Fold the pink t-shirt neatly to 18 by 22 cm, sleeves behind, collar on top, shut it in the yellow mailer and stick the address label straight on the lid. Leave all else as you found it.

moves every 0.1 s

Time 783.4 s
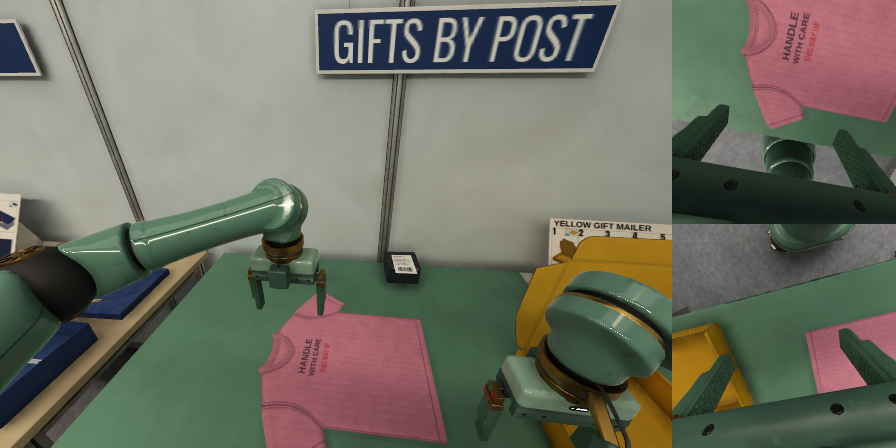C527 R563603294500600500401500513110e627550259 L478596344500600500599500486110e414551309 E507527

hold
E497510
E490535
E482566
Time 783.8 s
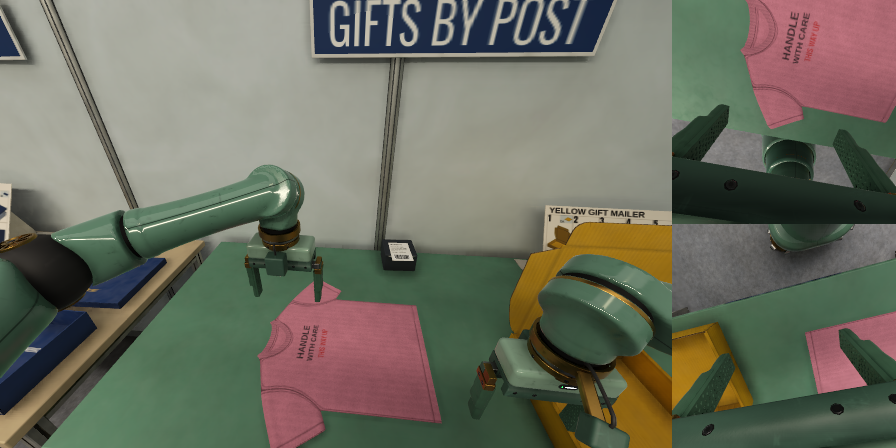C531 R561602296500600500401500511110e626548262 L475594344500600500599500489110e413550307 E506531

E476589
E475593
E480575
hold
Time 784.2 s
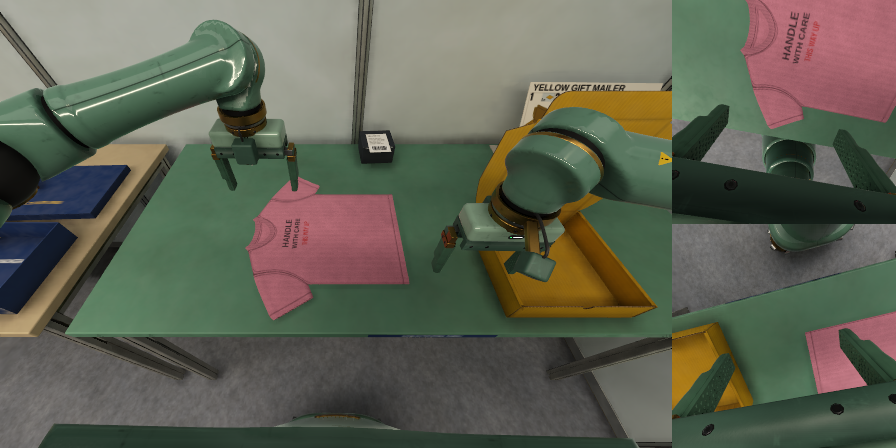C552 R554594305500600500400500501110e622541278 L464587344500600500600500498110e405542302 E501552

hold
hold
hold
hold
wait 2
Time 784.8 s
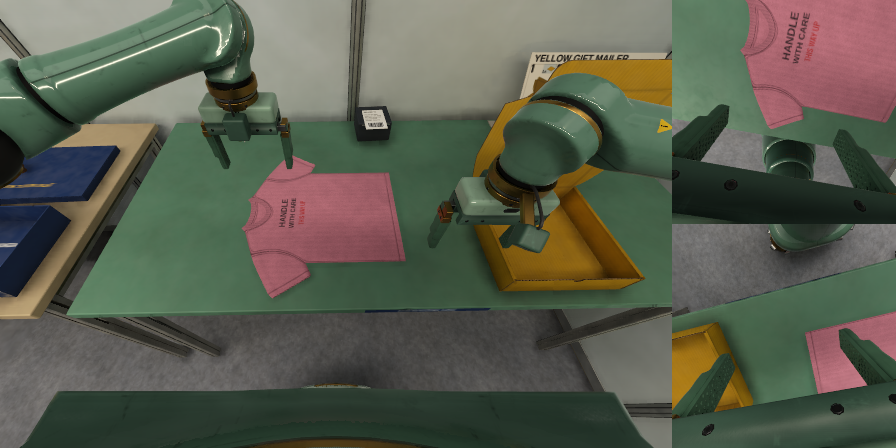C555 R554593306500600500400500500110e621540280 L463586344500600500600500499110e405541301 E500554

E493497
E470487
E438474
E408462
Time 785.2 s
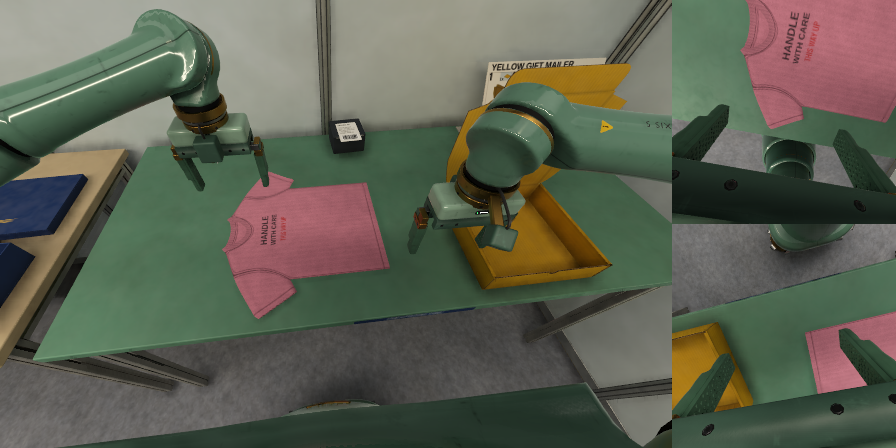C551 R542594312500600500401500486110e613541296 L446587337500600500599500514110e395542286 E492551

E392455
E396457
E421467
hold
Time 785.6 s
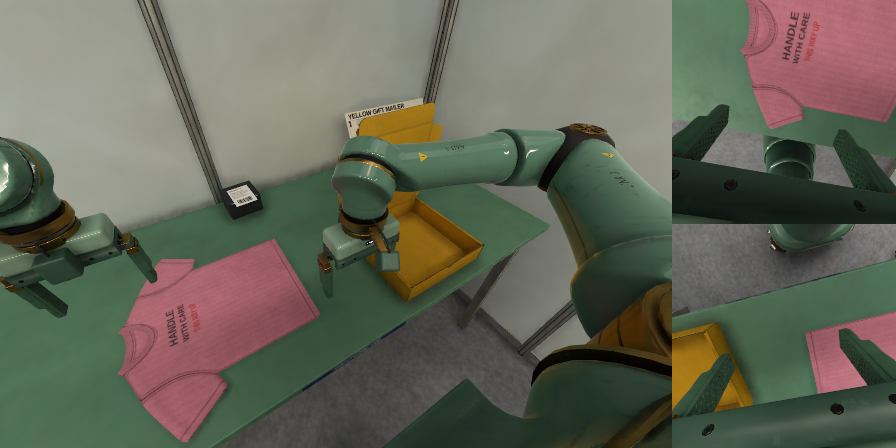C541 R506598320500600500415500447110e577545334 L408591305500600500585500552110e382546238 E468541

hold
hold
hold
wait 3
E506503
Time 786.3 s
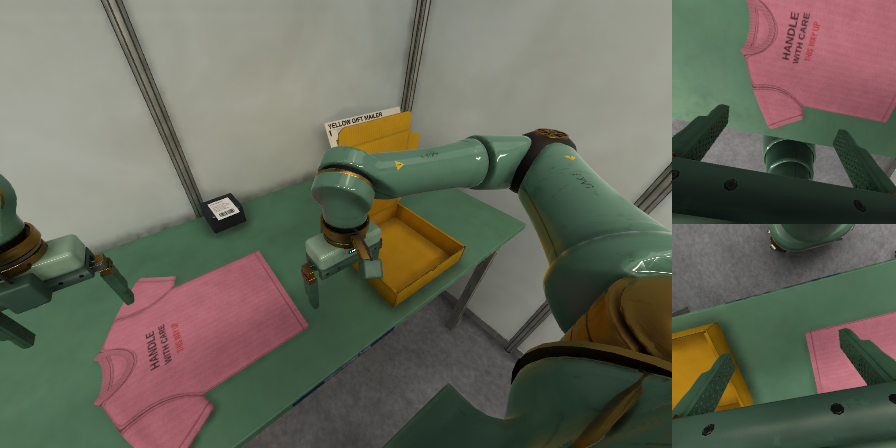C540 R502598320500600500417500444110e573545337 L405591301500600500583500556110e381546233 E466540

E529512
E561525
E592538
E608545
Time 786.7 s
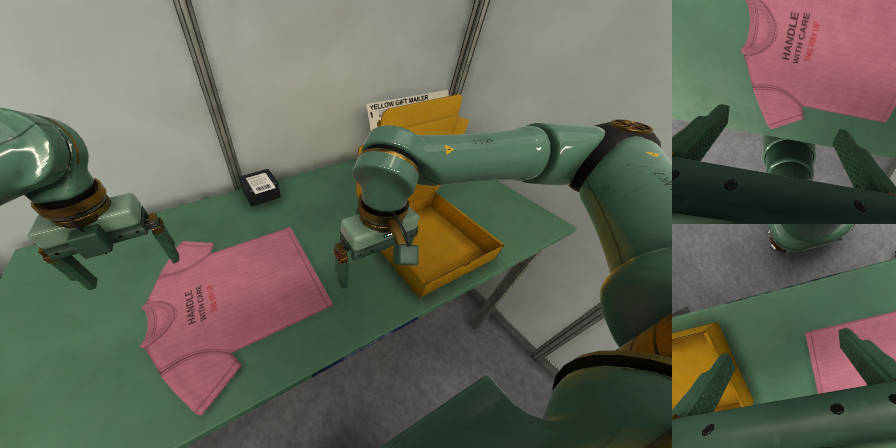C545 R520596319500600500408500461110e593543321 L422589319500600500592500538110e385544257 E477545

E604543
E579533
hold
hold
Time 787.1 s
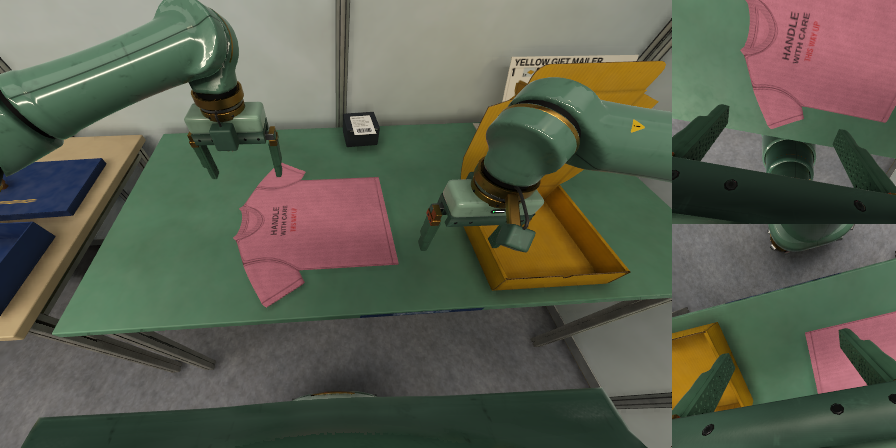C554 R552593307500600500400500498110e620540283 L460586343500600500600500502110e403541299 E499554

hold
hold
hold
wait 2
R500501500 L500501500
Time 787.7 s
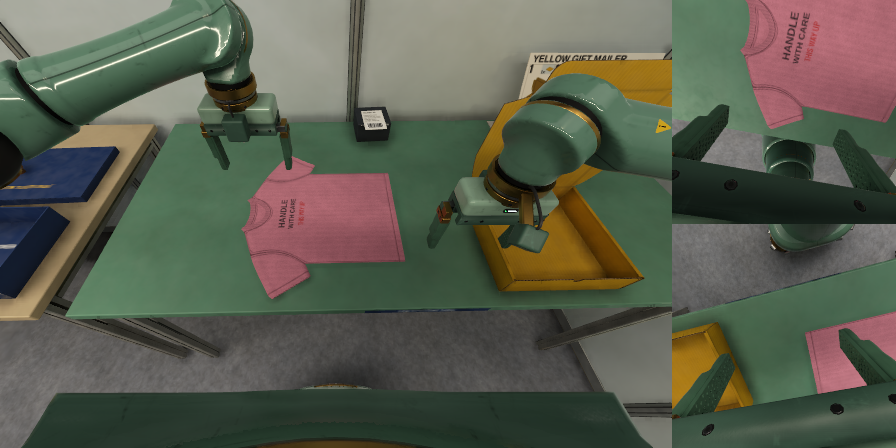C554 R553593306500600500400500500110e621540280 L462586344500600500600500500110e404541301 E500554

R500507500e500504501 L500507500e498497501
R500514500e501511503 L500515500e497498502
R500521500e501518504 L500521500e496505503
R500526500e501522504 L500526500e496511504
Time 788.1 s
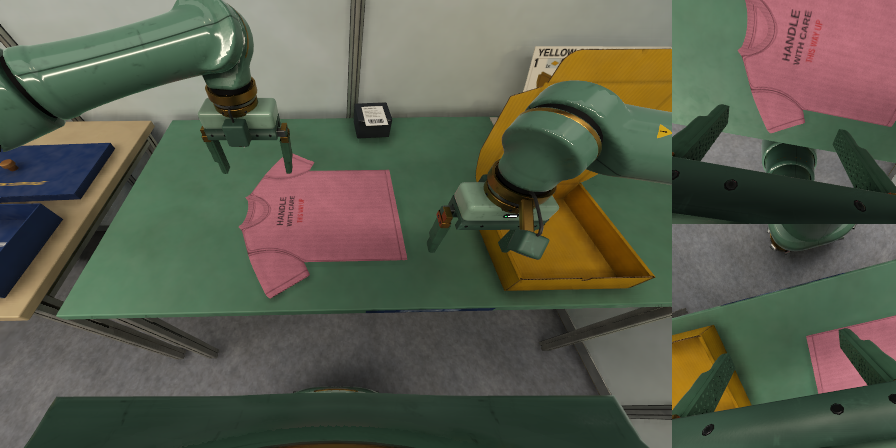C554 R553594304500600500400500500110e622538279 L462587342500600500600500500110e403535300 E500554

R500527500e501523504 L500527500e497514504
R500521500500500500500e501520504 L500521500e498513504
R500518499e501518504 L500517500e498512504
R500520499e501520504 L500519499e497513504
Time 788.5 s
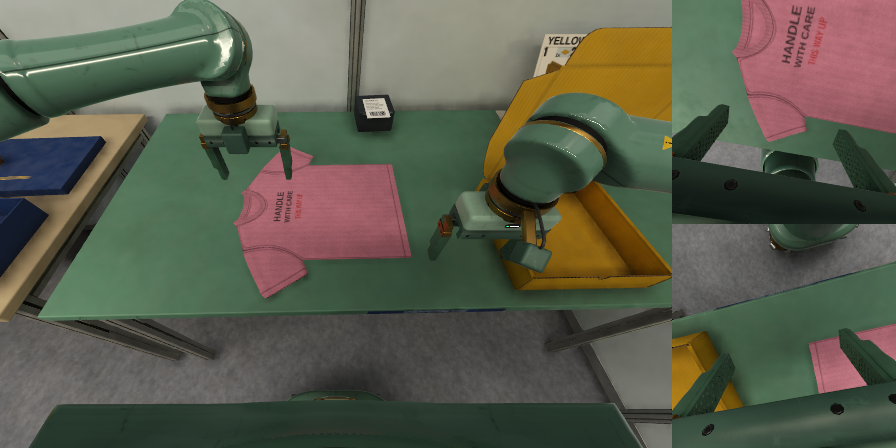C554 R553595301500600500400500500110e622538277 L462588339500600500600500500110e402532299 E500554

R500520500e501520504 L500519499e497514504
R500518500e501519504 L500518500e498513504
R500516499e501517504 L500516499e498511504
R500516499e501517504 L500516499e498510504
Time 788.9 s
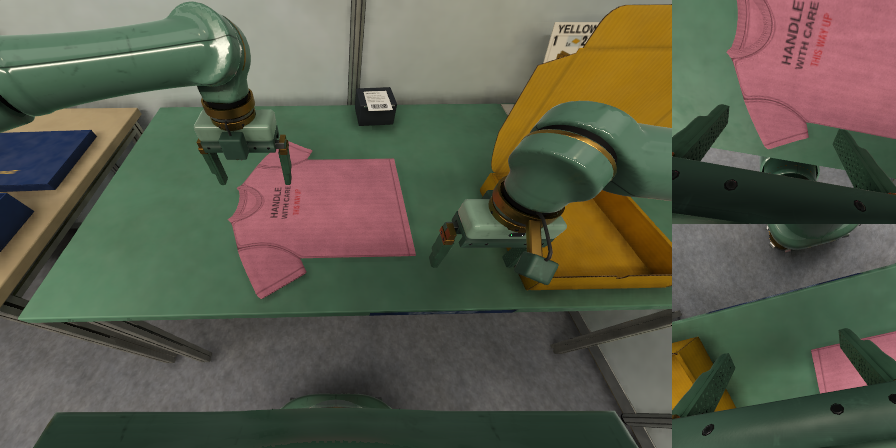C554 R553595298500600500400500500110e623538276 L462588336500600500600500500110e401530297 E500554

R499513499e501516504 L500512499e498507504
Re501511504 L500505499e498502502
R500500499 Le499499501
hold
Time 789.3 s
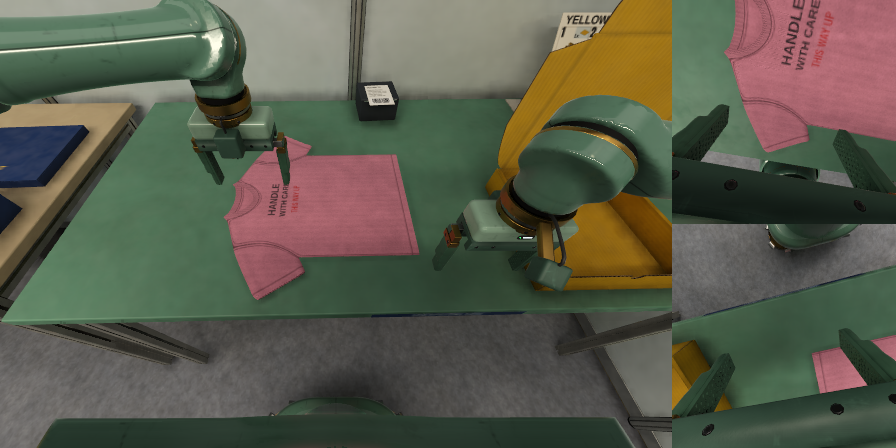C554 R553592296500600500400500500110e623538275 L462585334500600500600500500110e400526296 E500554

hold
hold
R497501506500504500497 L497501500500504500497
R495501514500508500492 L494500500500508500492
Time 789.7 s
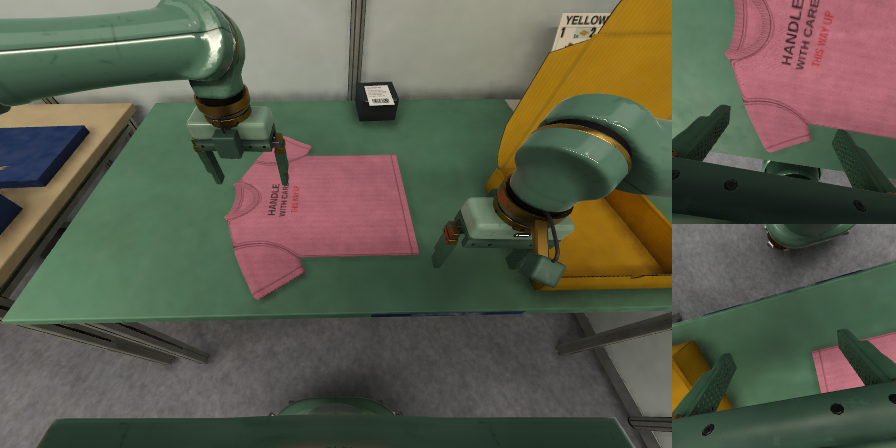C554 R553593298500600500400500504102e623538276 L462586334500600500600500496102e400527296 E500554

R492500521500513500500 L490501499500513500500
R490501525500516500494 L488502499500516500494
R490502527501517500500 L487503500500517500500
R491502526501517500495 L488503500500517500495
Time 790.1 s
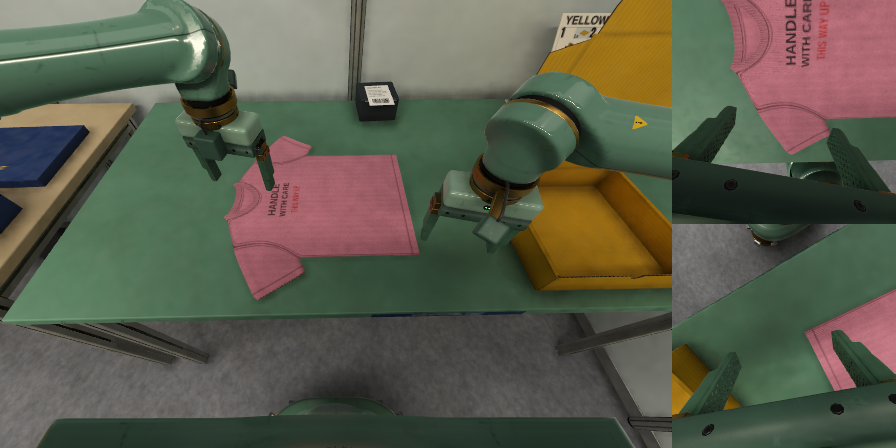C554 R549593308500600500404500527091e618539282 L457586334500600500596500473091e396529294 E500554

R491502524500517500500 L489504500500517500500
R491503523500517500494 L489505500500517500494
R491504522501517500500 L489506500500517500500
R492504521501518500495 L490507499500517500495
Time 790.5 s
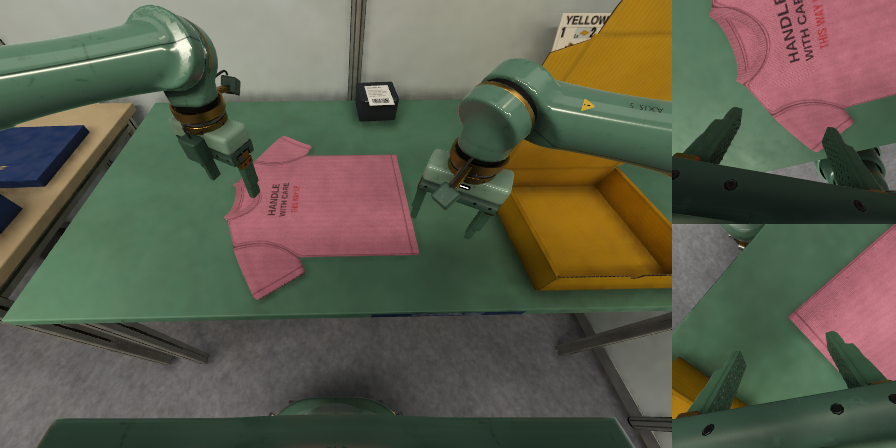C554 R545595318500600500414501550080e612541288 L452589334500600500586500449080e393533292 E500554

R493505519501518500500 L491507499500517500500
R493506518501517500494 L492508499500517500494
R494506517501517500500 L492509500500517500500
R494507516501517500495 L492510500500517500495
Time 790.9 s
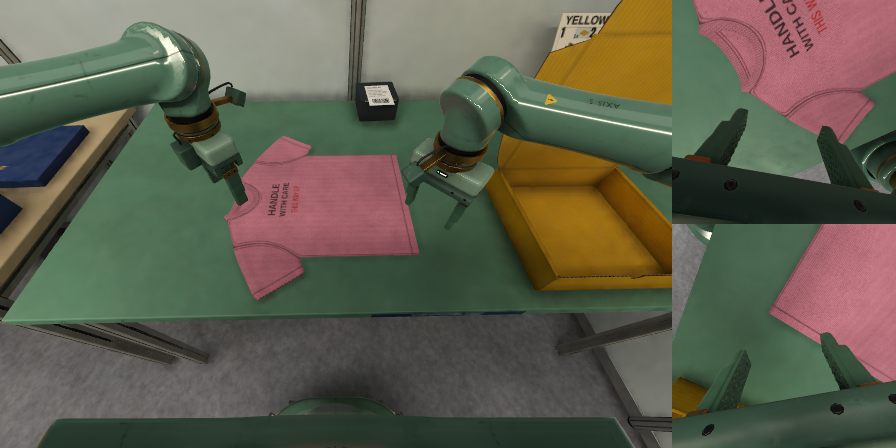C554 R542597326500600500430500571069e607543291 L449593334500600500571500429069e391537290 E500554

R495508515500517500500 L493511500500517500500
R495508514500517501494 L494512499500517500494
R496509512501517500500 L494513499500517500500
R496510510501517500495 L495513500501517500495
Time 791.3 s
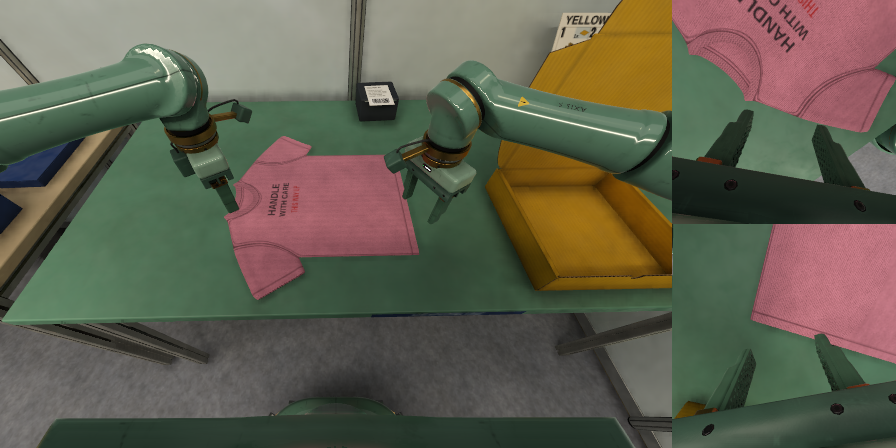C554 R540601332500600500450500586058e603547294 L446598334501600499550499414058e389542289 E500554

R496510509501517500500 L496514500501517500500
R497511508500517500494 L496515499500518501494
R497512507500517500500 L496516499500517501500
R498513505501517500495 L498517499500517500495
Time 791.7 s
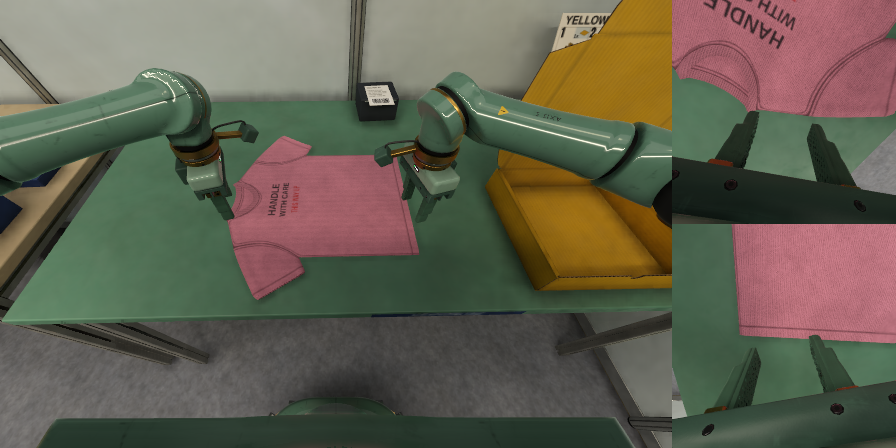C554 R538606335500600499473501596047e600551295 L444605334500600500527500404047e389547288 E500554

R498513504501517500500 L498518500500517500500
R499515502500517500497 L499519500500517500497
R500520501500513500500 L499523500500513500500
R500525500501509500500 L499527499501509500500
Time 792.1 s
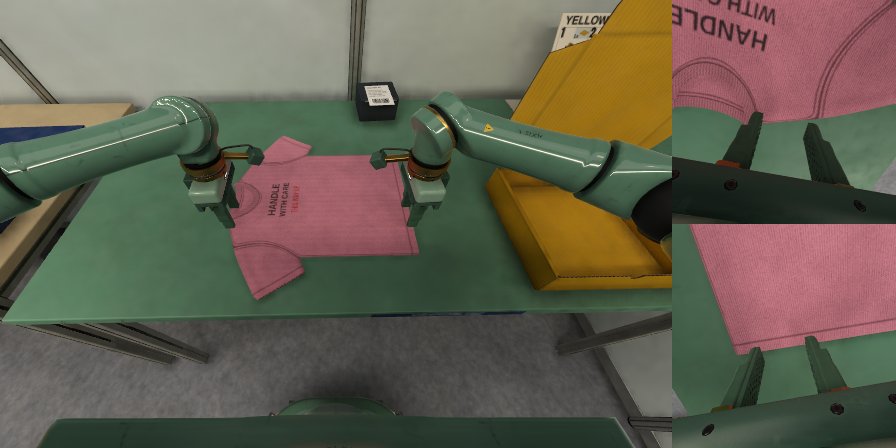C554 R538614336500600499495501600044e598556295 L444614334500600499505499400044e389553287 E500554

R500526499501505500500e498519495 L500527499501505500500
R500523499 L500523499
R500514500 L500514499
hold
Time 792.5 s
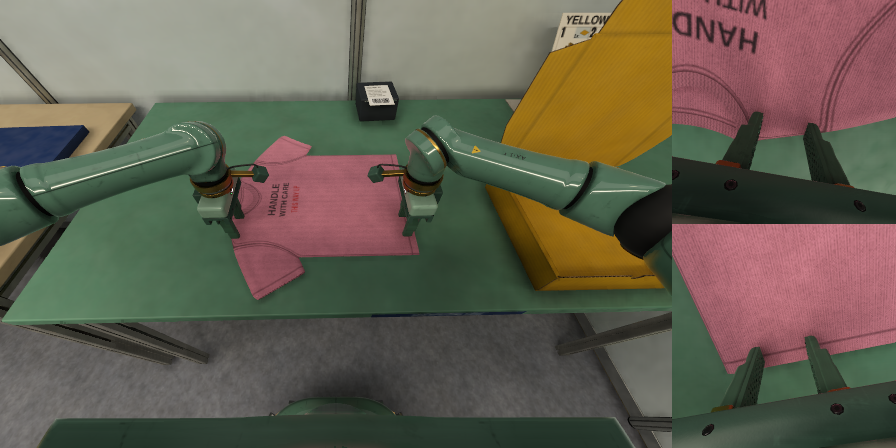C554 R538622336500600500498500600044e597562293 L444622334500600500502500400044e390558286 E500554

hold
hold
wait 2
R500501499 L500501500
R500502499 L500502500
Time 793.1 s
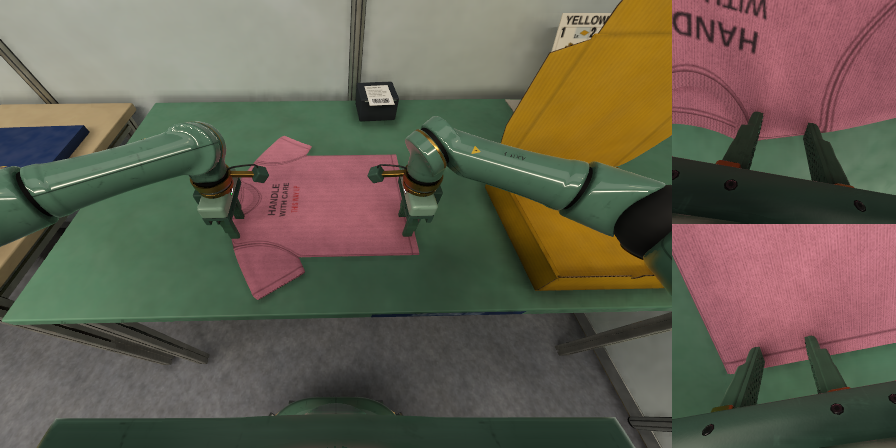C554 R538622336500600500498500600044e597562293 L444622334500600500502500400044e390558286 E500554

R500503499 L500503499
R500502500 L500502499
R500502500 L500502499
R500502499 L500503500
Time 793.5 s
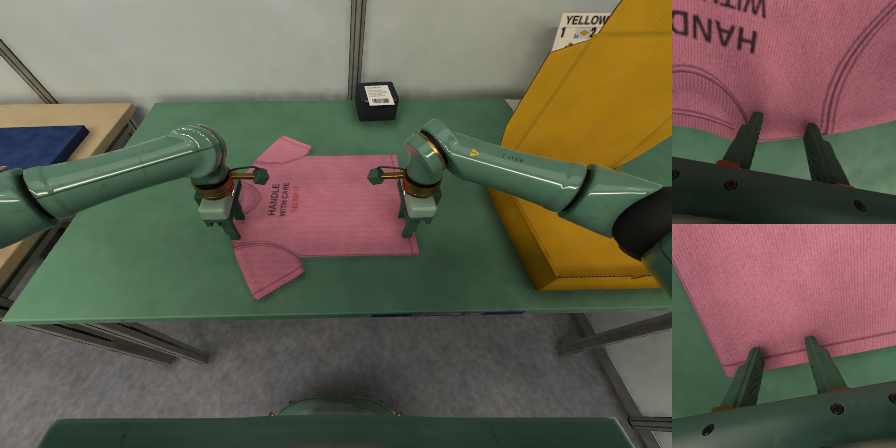C554 R538624336500600500498500600044e597563293 L444623334500600500502500400044e390559286 E500554

R500503499 L500503500
R501503500 L500503499
R500503500 L500503499
R500503500 L500503500
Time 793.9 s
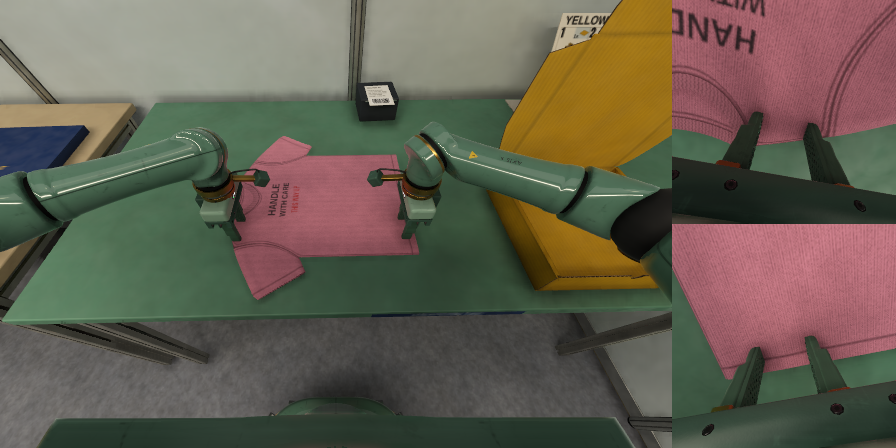C554 R538625336500600500498500600044e597563293 L444625334500600500502500400044e390560286 E500554

L500502500
L500503500
hold
hold
hold
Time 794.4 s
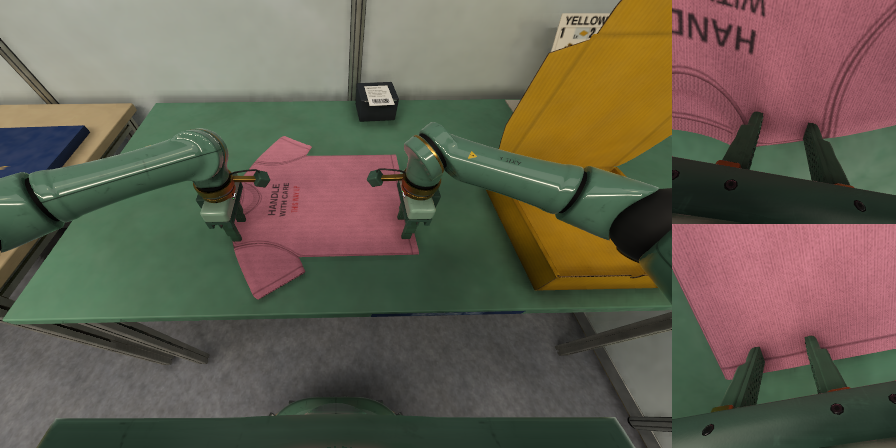C554 R538625336500600500498500600044e596563293 L444625334500600500502500400044e391560286 E500554

R500502500500500500493 L500502500499500500493
hold
hold
L500502499500500500503
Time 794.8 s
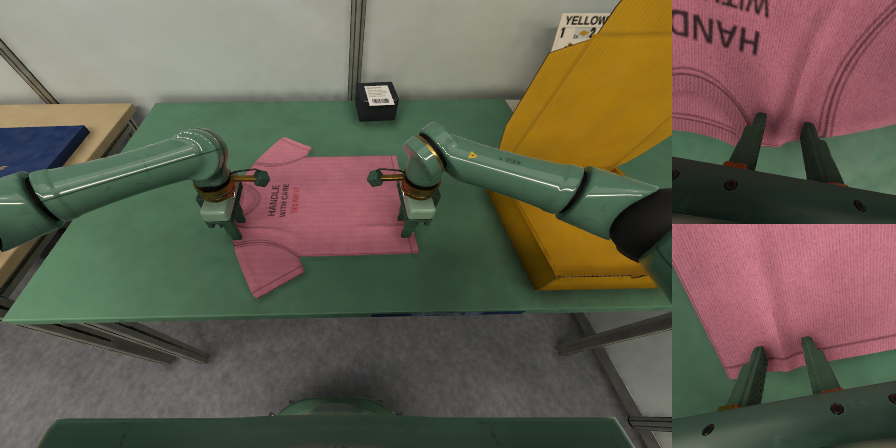C554 R538625336500600500498500600037e596563293 L444625335500600500502500400037e391560286 E500554

R501503500500500500497 L500503499500500500497
hold
R501502500
L500502499
R501503500500500500495 L500502499500500500495
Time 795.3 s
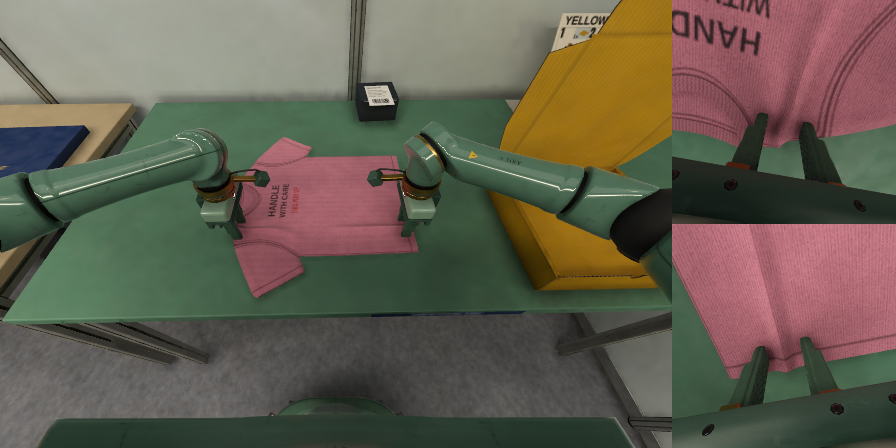C554 R538625336500600500498500600034e597563293 L444625334500600500502500400034e391560286 E500554

hold
R501502499500500500495 L499503500499500500495
hold
R500503500500500500496 L499502499500500501496
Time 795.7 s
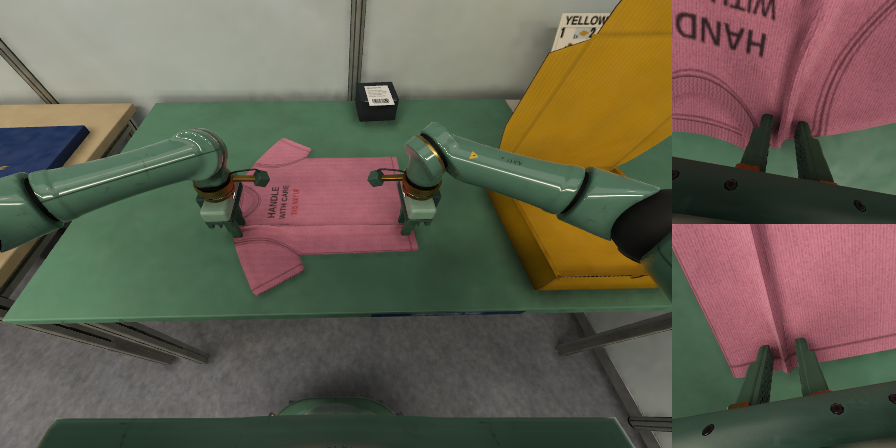C554 R538625336499600501497499600025e597563293 L444625334501600500502500400024e390560286 E500554

hold
R500503500500500499495 L500503499500500500495
L500503500499500500500
R501502499499500500495 L500503500499500500495
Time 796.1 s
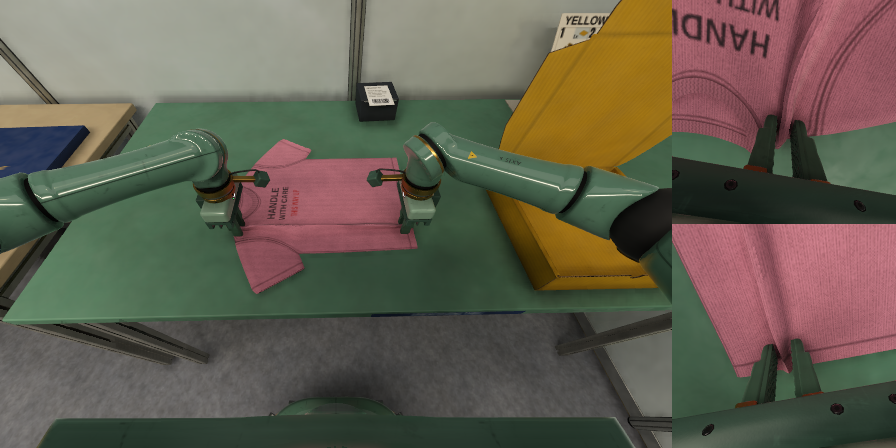C554 R538625337500600501497499600017e596563294 L444625334500600500502500400016e391560286 E500554

hold
R501503500500501500497 L499502499500500500497
hold
R500503500500500500497 L499503499500500501497
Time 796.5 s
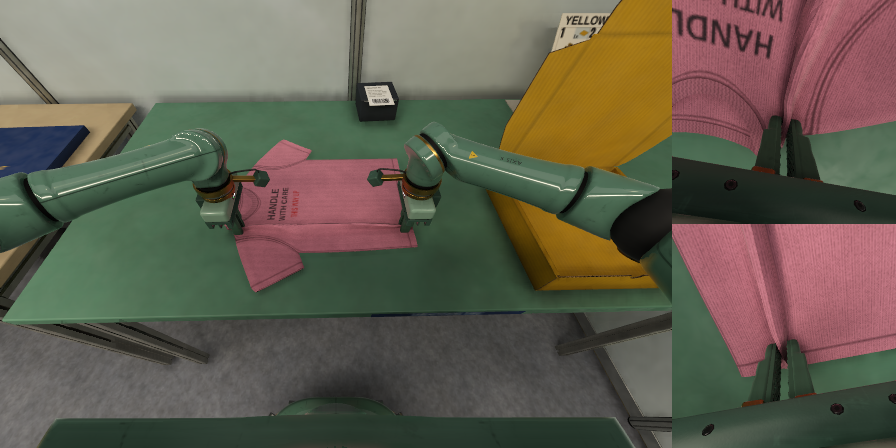C554 R538625336500600500498500600009e597563293 L444625334501600500502500400008e390560286 E500554

hold
hold
R501502500 L500503500499500500500
hold
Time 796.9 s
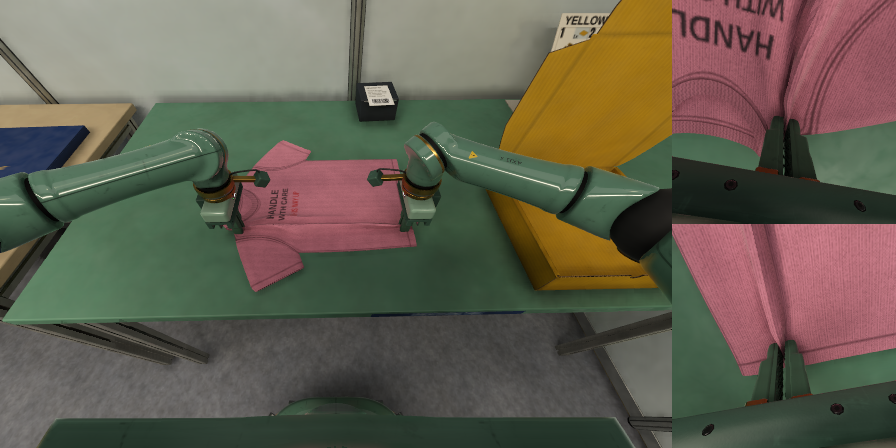C554 R538625336500600500498500600005e597563293 L444625334500600500502500400004e391560286 E500554

hold
R500503500
L499502500
hold
hold
L500503499
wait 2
R501502499
hold
R500503500
hold
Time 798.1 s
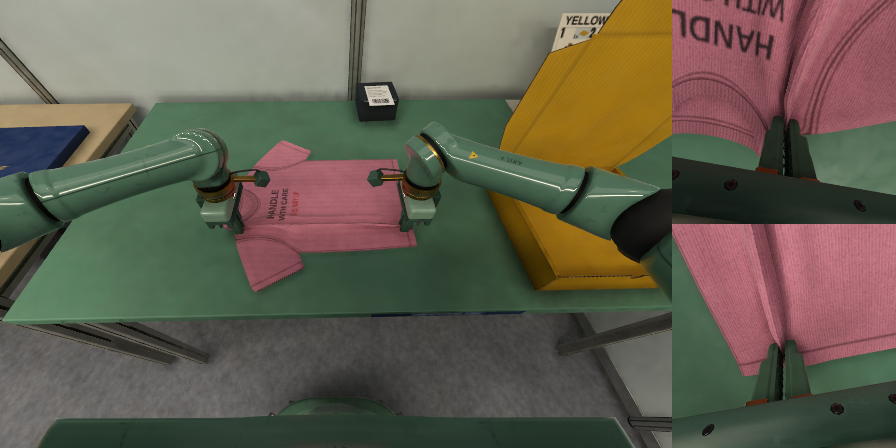C554 R538625336500600500498500600005e597563293 L444625334500600500502500400004e391560286 E500554

hold
hold
hold
hold
hold
R501502500
hold
hold
R500503500
L499502500
hold
L500503500
hold
hold
hold
hold
hold
R501502500
hold
R500503500
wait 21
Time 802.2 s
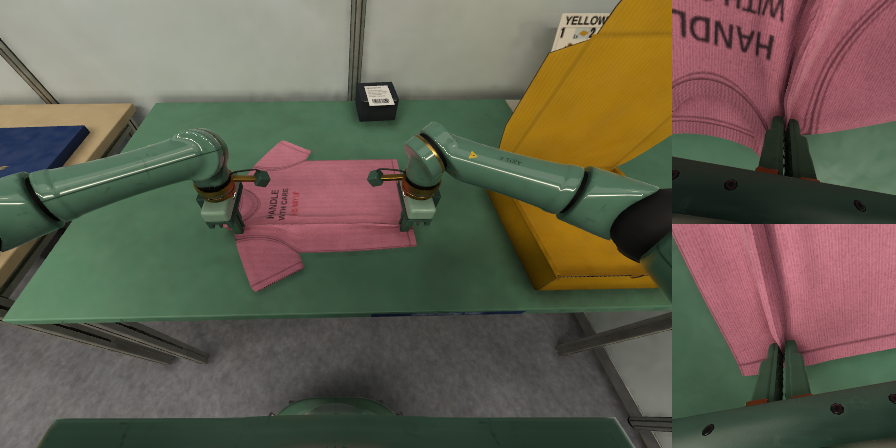C554 R538625337500600500498500600005e597563293 L444625334500600500502500400004e391560286 E500554

R501497501 L499497501
R501491502 L499490502
R501483504 L499483504
R501478505 L499478505
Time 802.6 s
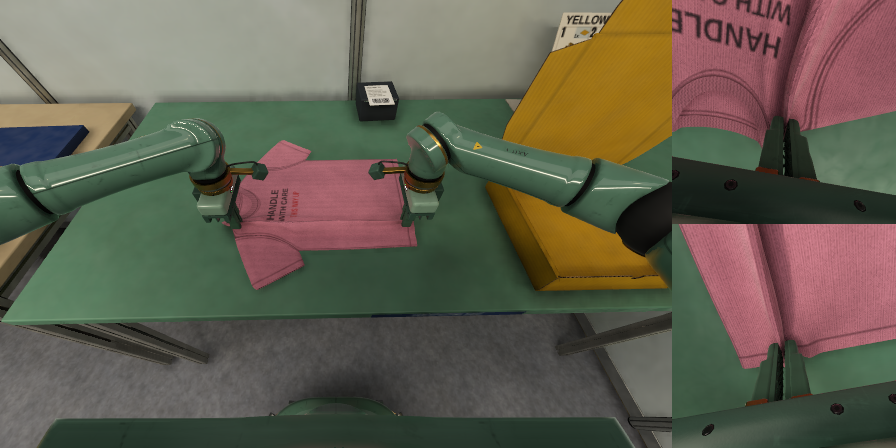C554 R538620337500600500498500600005e597561294 L444620335500600500502500400004e390558286 E500554

R501476507501500499500 L500476508501501500500
R500477509 L500477510502501500500
R500477511502500500500 L500477511503500500500
R500478512503500500500 L500477511503500500500
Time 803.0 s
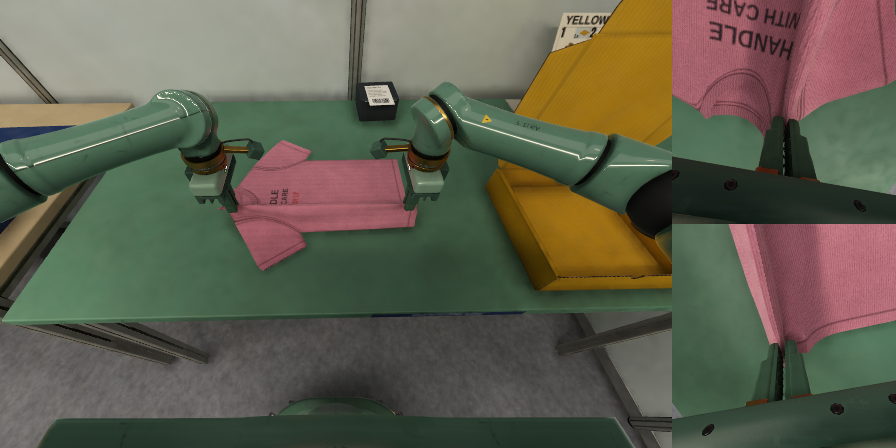C554 R538610342500600503498497600005e596555296 L444610340500600503502503400004e391553288 E500554

R500478513504500500500 L500478512503500500500
R500479514504500500500 L500479514504500500500
R500479515504500500500 L500479515504500501500
R500479515504500500500 L500479515504500501500
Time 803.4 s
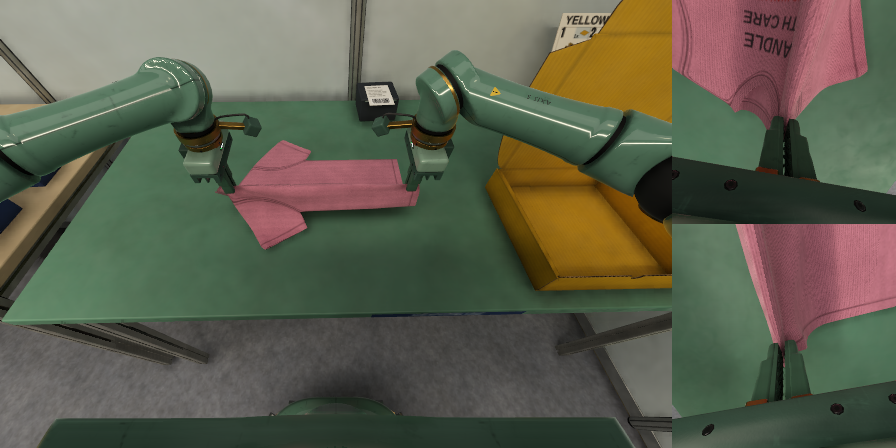C554 R538601348500600508498492600005e595550298 L444601346500600508502508400004e392549290 E500554

R500480516504500500500 L500480515504500500500
R500480516504500500500 L500480516504500500500
R500481516504500500500 L500480517505500500500
R500481517505500500500 L500481517505500500500
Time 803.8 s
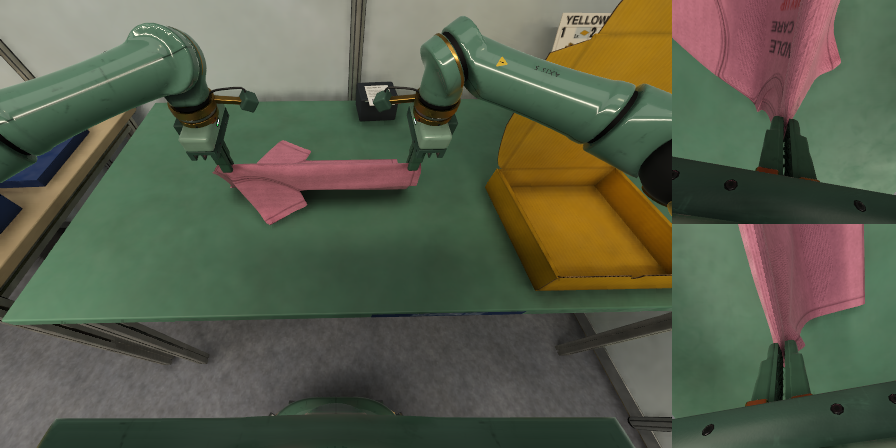C554 R538593355500599514498486599005e593545299 L444593353500599514502514401004e394545292 E500554

R500481517505500500500 L500481517505500500500
R500481518505500500500 L500482517505500500500
R501482519505500499500 L500482518505500500500
R500483518505500499500e492495504 L500483518505500500500
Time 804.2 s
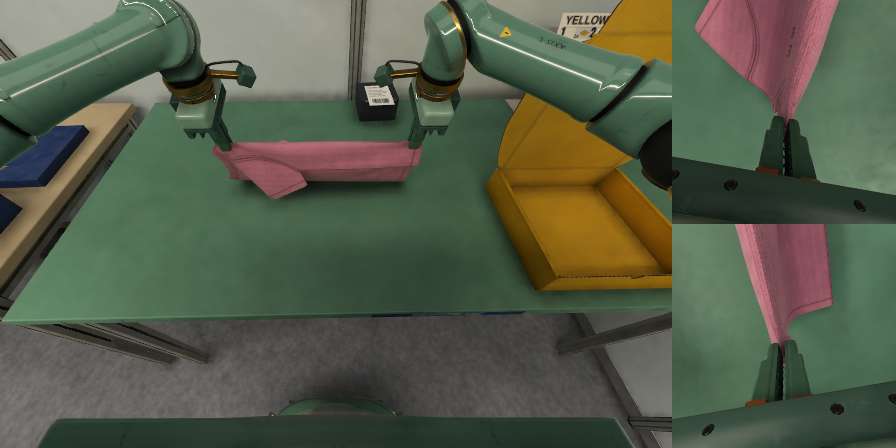C554 R538585363501598521498479598005e591540301 L444585361500598521502521402004e396542294 E500554

R500486514504500500500 L500486515
R500490510503500500500 L499491510503500500500
R500494506 L500494505
hold
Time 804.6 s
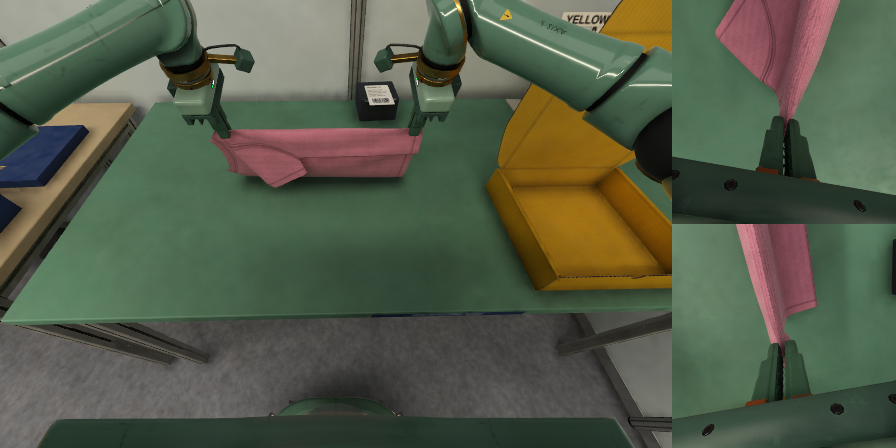C554 R538581367500597524498476597005e588539302 L444582365500597524502524403004e398541295 E500554

hold
hold
hold
hold
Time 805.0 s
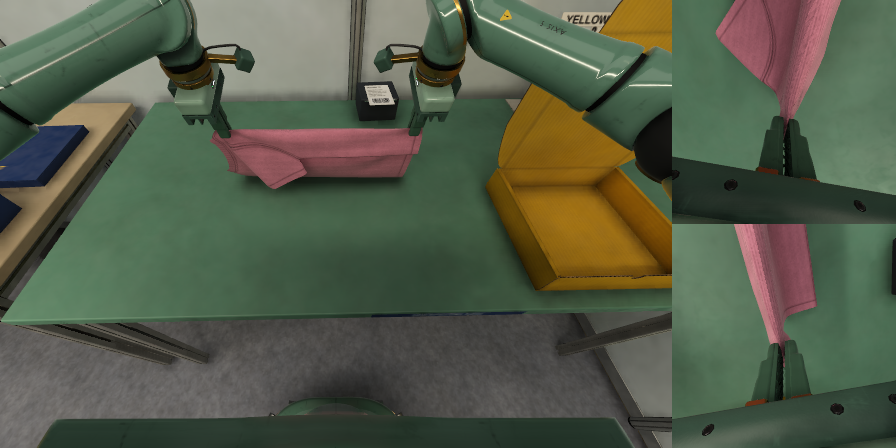C554 R538582367501597524498476597005e588539302 L444582365500597524502524403004e398541295 E500554

hold
R501499498 L500499499
hold
R500499499
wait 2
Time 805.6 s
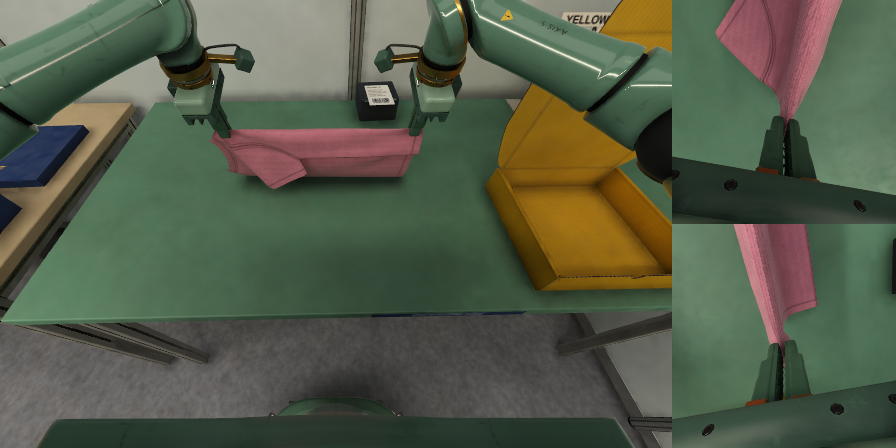C554 R538581366501597524498476597005e588539302 L444582365500597524502524403004e398541295 E500554

hold
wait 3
R500504498502500500500 L500504498502500500500
R500508496504500500500 L500508496504500500500
R500511493506500500500 L499511493506500500500
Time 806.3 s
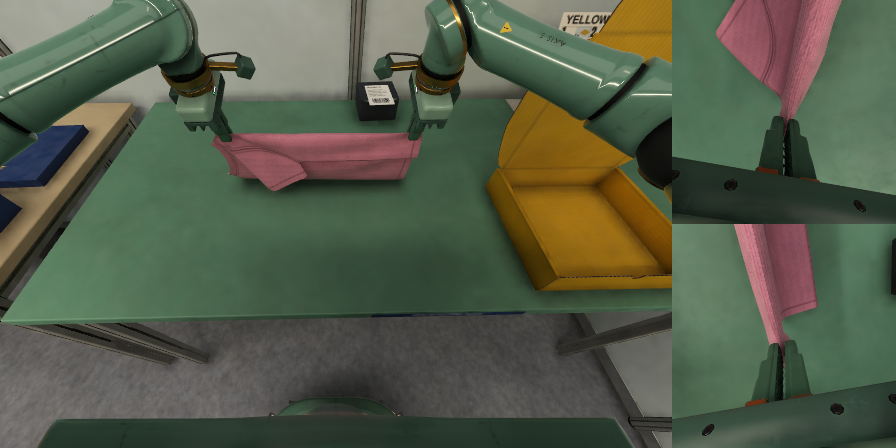C554 R538584366501596528498472596005e590541301 L444584364500596528502528404004e397542294 E500554

R500512492507500500500 L499513492507500500500
R500513490506500500500 L500513490506500500500
R501511488505500500500 L500511488505500500500
R500509486505500500500e514502492 L500509486504500501500
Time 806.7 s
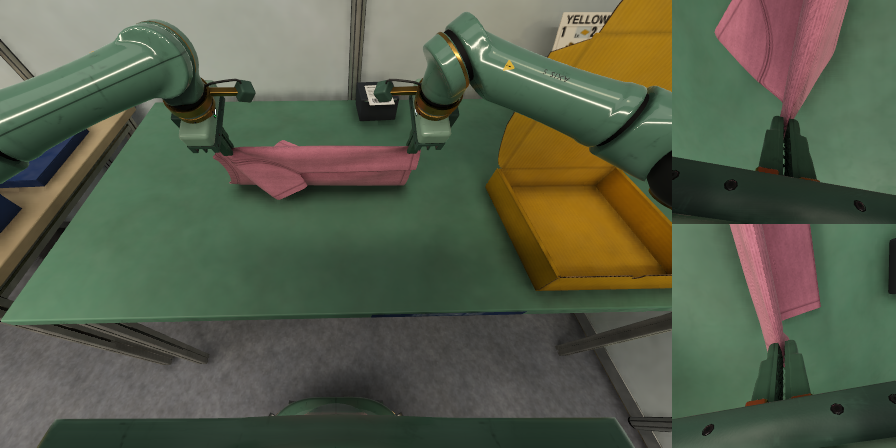C554 R538589361501593536498464593005e595545298 L444590359500593536502536407004e392546290 E500554

R500508483504500500500e513500492 L500508484504500500500
R500507482504500500500 L500507482504500500500
R500507482503500500500 L500507482504500500500
R500507483503500500500 L500507482504500500500
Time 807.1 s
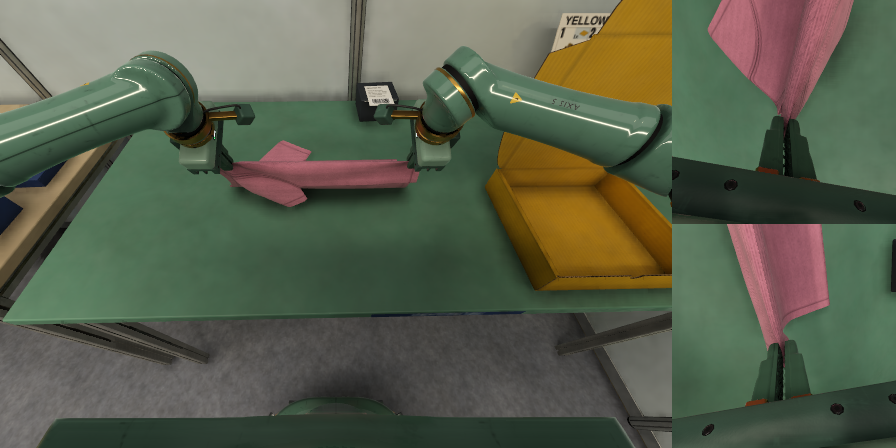C554 R538593354500591541498459591005e600547295 L444593352500591542502542409004e387549286 E500554

R500507483504500500500e511501493 L500507483503500500500
R500508483e511497494 L500508483503500500500
R500508483503500500500e508499495 L500509484503500500500
R500510484 L499510485
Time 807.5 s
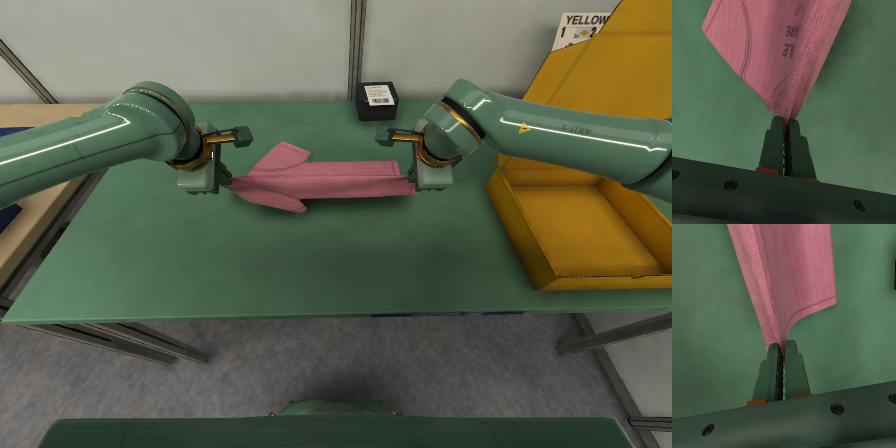C554 R538596347500589546498454589005e604547293 L444597345500589546502546411004e383551281 E500554

R500511485501500500500 L500510485501500500500
R500512485501500500500 L500512485501500500500
R500512485e505502496 L500512486502500501500
R500512485501500500500e505497497 L500512485
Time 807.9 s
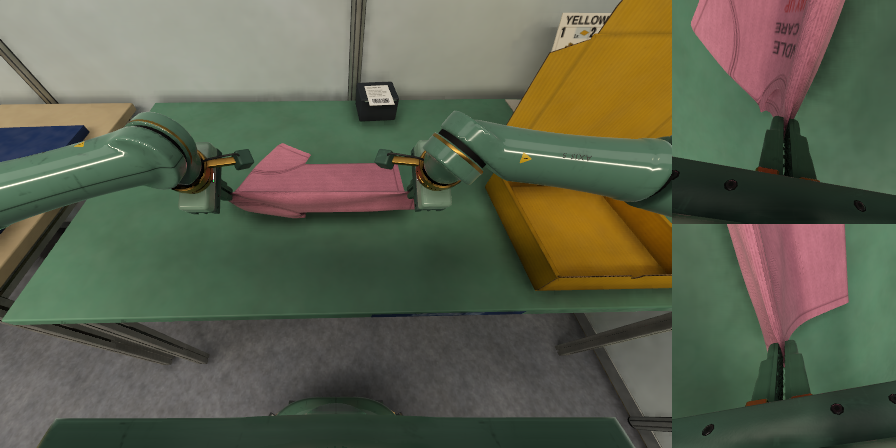C554 R538602341500588547498453588005e606549291 L444602339500588548502548412004e381553278 E500554

R500511486502500500500 L500512485501500500500
R500511486 L500512485501500500500
R500512485501500500500 L500511486502500500500
R500511484 L500511485
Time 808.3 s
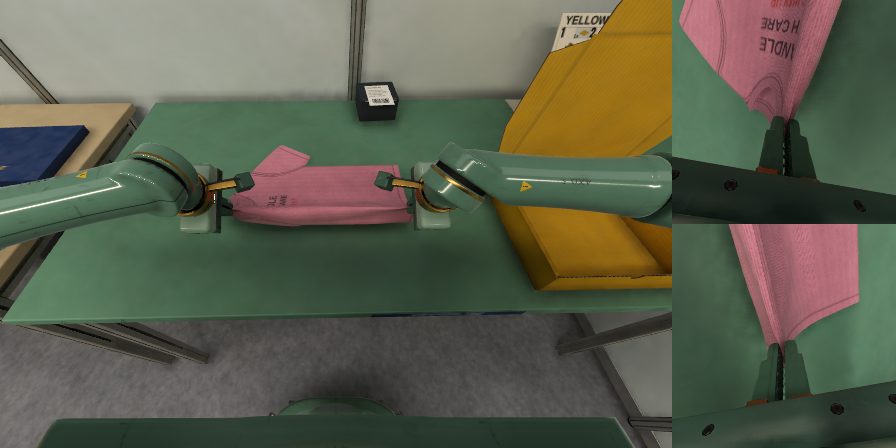C554 R538607335500587549498451587005e608550289 L444607333500587550502550413004e379556275 E500554

R500511484e502495500 L500511485
R500510484e500486503 L500510484
R500509484e499483504 L499510484
R500509483e497482505 L499510483
